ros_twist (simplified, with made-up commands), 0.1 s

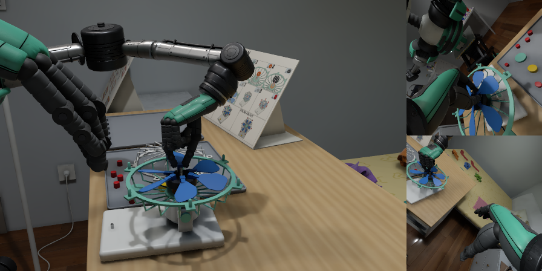R 420 -239 322, 0 0 -100, 91 42 0, 96, tips 15 -12 123, 21 106 124, 4 106 125, -13 107 122, -28 104 102. L 516 162 141, -3 -23 -97, 97 21 -8, 0, tips 15 -37 124, 16 -58 126, 7 -44 67, -10 -42 61, -22 -41 54. Base. Camera 574 -510 442, -2 94 -34, 100 2 -1

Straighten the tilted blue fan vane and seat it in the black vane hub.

right_twist: {linear: {x: 0.000, y: 0.000, z: 0.000}, angular: {x: 0.00, y: 0.00, z: 0.00}}
right_gripper: {position: 0.096}
right_thumb: {thumb_x: 0.000, thumb_y: 0.000, thumb_z: 0.000}
right_index: {index_x: 0.000, index_y: 0.000, index_z: 0.000}
right_middle: {middle_x: 0.000, middle_y: 0.000, middle_z: 0.000}
right_ring: {ring_x: 0.000, ring_y: 0.000, ring_z: 0.000}
right_little: {little_x: 0.000, little_y: 0.000, little_z: 0.000}
left_twist: {linear: {x: -0.009, y: 0.001, z: -0.017}, angular: {x: 0.00, y: 0.00, z: 0.00}}
left_gripper: {position: 0.000}
left_thumb: {thumb_x: 0.000, thumb_y: 0.000, thumb_z: 0.000}
left_index: {index_x: 0.000, index_y: 0.000, index_z: 0.000}
left_middle: {middle_x: 0.000, middle_y: 0.000, middle_z: 0.000}
left_ring: {ring_x: 0.000, ring_y: 0.000, ring_z: 0.000}
left_little: {little_x: 0.000, little_y: 0.000, little_z: 0.000}
cmd_vel: {linear: {x: 0.000, y: 0.000}, angular: {z: 0.00}}
